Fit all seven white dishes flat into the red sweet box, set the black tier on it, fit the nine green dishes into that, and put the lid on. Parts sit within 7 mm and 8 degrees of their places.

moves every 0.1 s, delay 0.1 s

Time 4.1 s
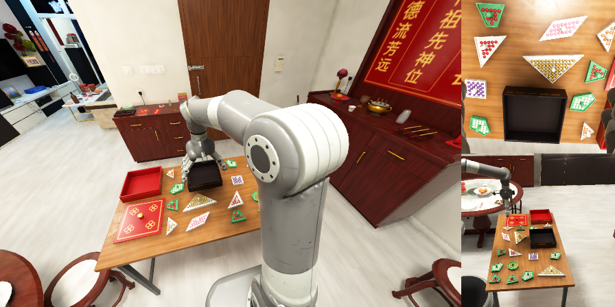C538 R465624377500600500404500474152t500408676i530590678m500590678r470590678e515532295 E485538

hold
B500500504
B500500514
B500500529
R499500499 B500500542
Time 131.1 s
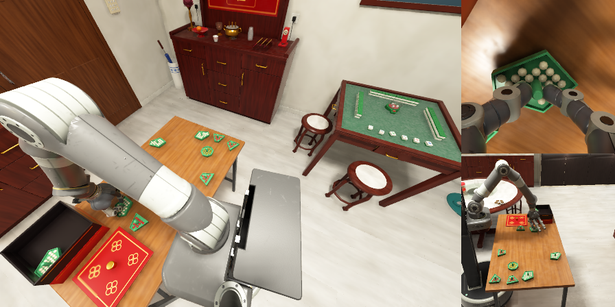C553 R357693317498600509481491598010t500481676i530625657m500515679r470624657e419546306 E424553

Rt500512495m500482491r500493506
Ri500492506m500484492r500492506
R500493500i500492506m500483493r500492506
R500482500i500492506r500492506
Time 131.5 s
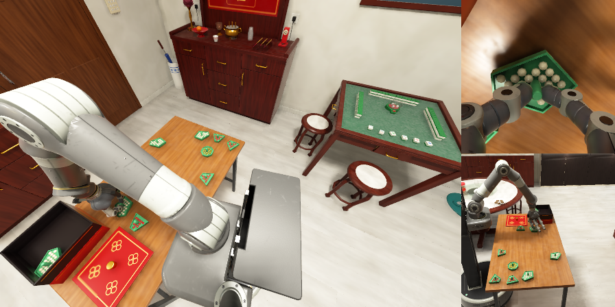C553 R357693317498600509481491598007t500482675i530618662m500513677r470618663e419546306 E424553

R499469499500499500500i500492505r500492505
R496458498500498499500i500492505r500492505
R490450497500497499500t500512496i500492505r500492505
R482448494500497500500i500492505r500492505
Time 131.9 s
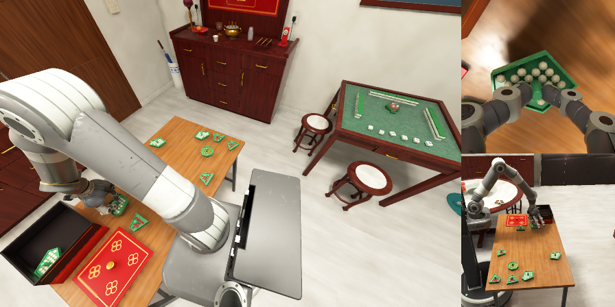C553 R356681317498600509480490597007t500482675i530608669m500513678r470608670e426541304 E424553

R471452490500497500500i500492505r500492504
R459461486500497499500
R451474483500497499500e477513501
R446487481500497500500i500499500m500483492r500496501
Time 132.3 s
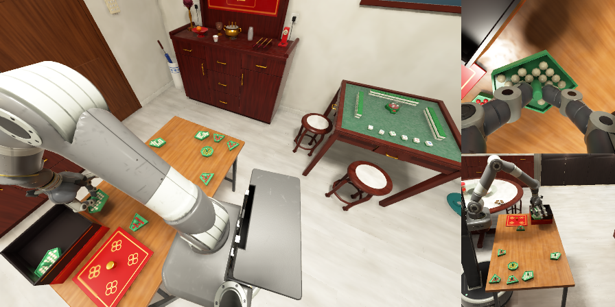C553 R347662313497600509476490597007t500483676i530600674m500513678r470599674e429538300 E424553

R445495481500497500500
R446501481500497500500
R451504482500497501500i500498501
R459506486500497501500
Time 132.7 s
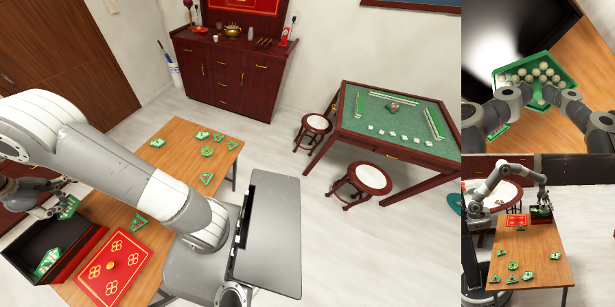C553 R321657304498600509471491595007t500483676i530598675m500513678r470594676e413549299 E424553

R469509490
R479512493
R488510496
R496504499
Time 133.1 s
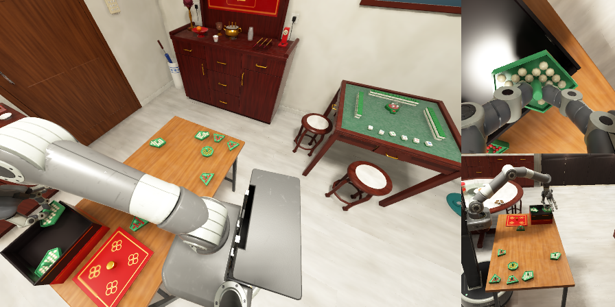C553 R306661299498600509468491594007t500483676i530596676m500513678r470594676e402560297 E424553

R500500500500499501500
hold
R500499500500500501500
hold
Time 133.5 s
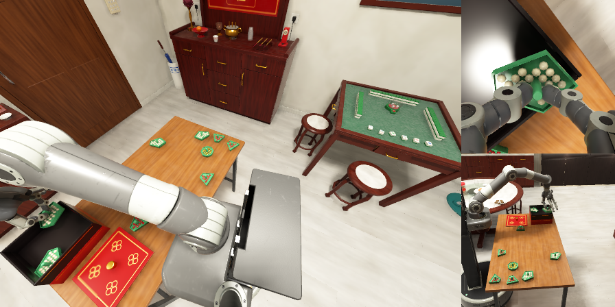C553 R305662299497600509468491594007t500483676i530596676m500513678r470594676e401561297 E424553

hold
R500504500
R500508500499500500500
R500511500
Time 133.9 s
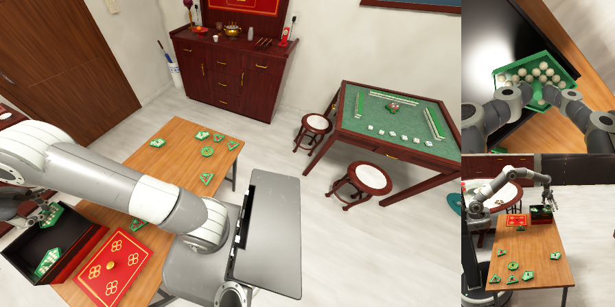C553 R305663299496600509468490594007t500483676i530596676m500513678r470594676e401561297 E424553

R500511501
R500512501
R500512502
R499512502
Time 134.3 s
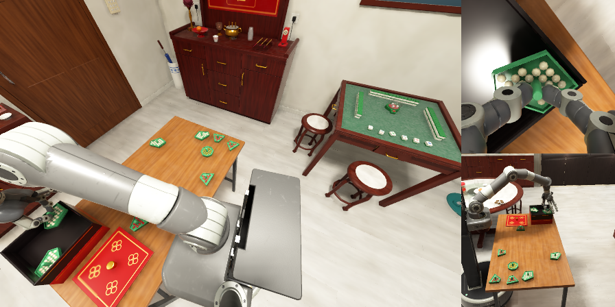C553 R305667299496600508468491594007t500483676i530596676m500513678r470594676e400563297 E424553

R500510501
R500510500
R500510500
R500509501
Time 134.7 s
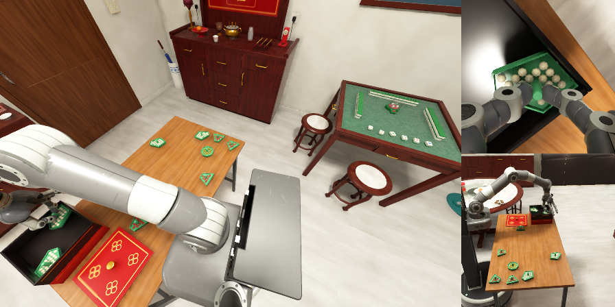C553 R305673299496600508468491594007t500483676i530596676m500513678r470594676e398565298 E424553

R500508501e499504505
R500506502
R499505502
R499503501
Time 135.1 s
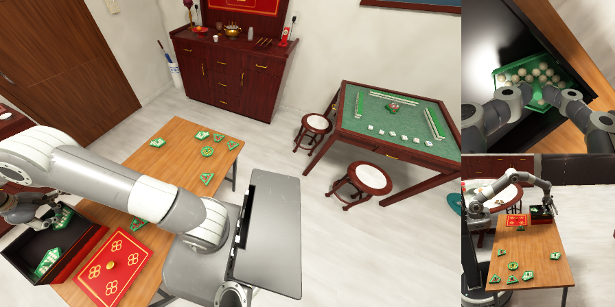C553 R305677300496600508468491594007t500483676i530596676m500513678r470594676e397567299 E424553

R500502500
hold
hold
Rt500509497i500499500m500487495
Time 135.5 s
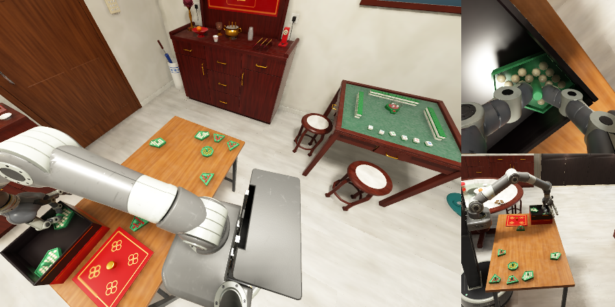C553 R304678300496600508468491594008t500482676i530595676m500513678r470594676e397568299 E424553

Rt500503499m500496499
Rt500499500i500501500m500501500
R500501500t500498500i500501500m500502500
R500501500t500497500m500503500
Rt500496500m500504500
Rt500495500i500514492m500505500r500513493
Rt500497500i500521487r500517491
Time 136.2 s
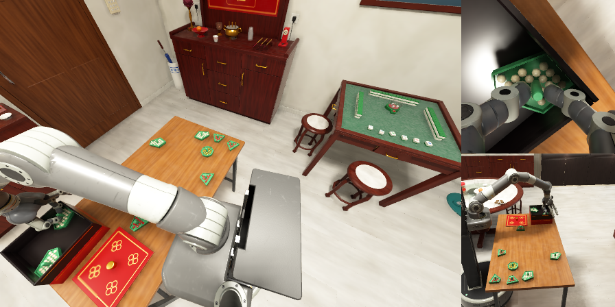C553 R305678300496600508468491594014t500479676i530596676m500517678r470594676e397568299 E424553

Rt500499500i500520487r500522488
Ri500514489r500514491
R500498500i500510492r500512491
R502487501
